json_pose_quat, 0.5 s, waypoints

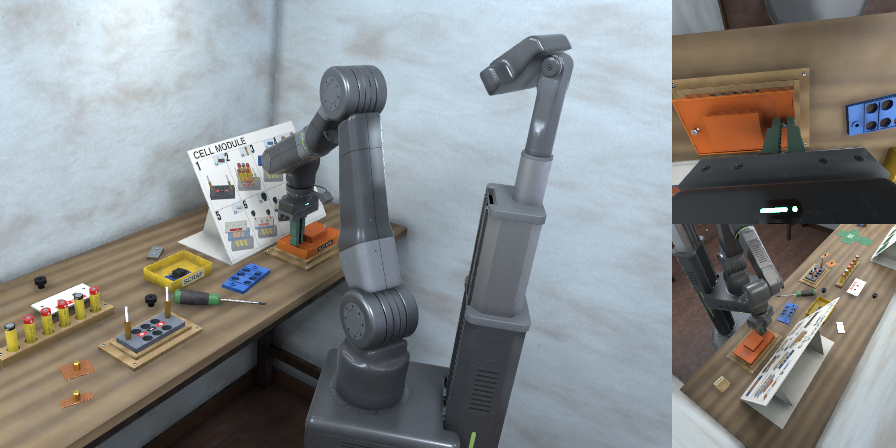R 311 -371 872, 0 0 -100, 41 91 0, 8. Base. Camera 15 1059 1587, 12 -90 -41, -98 -17 8
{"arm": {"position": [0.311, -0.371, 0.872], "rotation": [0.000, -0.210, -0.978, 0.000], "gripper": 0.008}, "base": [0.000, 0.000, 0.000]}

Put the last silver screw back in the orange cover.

{"arm": {"position": [0.311, -0.372, 0.871], "gripper": 0.020}}
